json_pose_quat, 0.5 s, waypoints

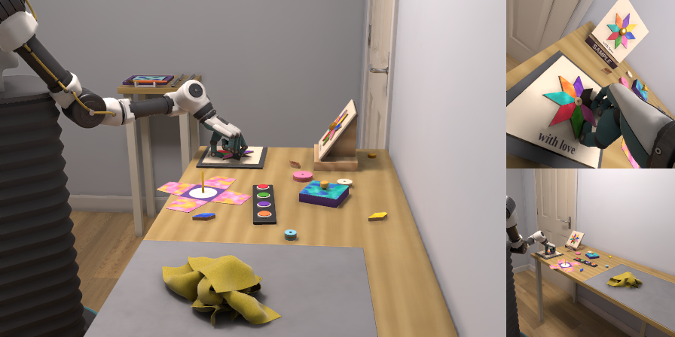R 585 -265 6, -4 -8 -100, 74 -67 2, 17, tips 17 22 107, 18 65 107, 6 44 67, -10 41 60, -22 41 54. Base. Camera -302 -1683 568, 53 78 -33, 82 -57 -1
{"arm": {"position": [0.585, -0.265, 0.006], "rotation": [0.026, 0.913, 0.405, -0.036], "gripper": 0.017, "thumb": [0.017, 0.022, 0.107], "index": [0.018, 0.065, 0.107], "middle": [0.006, 0.044, 0.067], "ring": [-0.010, 0.041, 0.060], "little": [-0.022, 0.041, 0.054]}, "base": [0.000, 0.000, 0.000]}

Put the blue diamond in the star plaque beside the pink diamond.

{"arm": {"position": [0.579, -0.271, 0.031], "rotation": [0.020, 0.916, 0.399, -0.039], "gripper": 0.023, "thumb": [0.017, 0.021, 0.106], "index": [0.017, 0.073, 0.107], "middle": [0.006, 0.044, 0.074], "ring": [-0.010, 0.041, 0.063], "little": [-0.022, 0.041, 0.058]}}
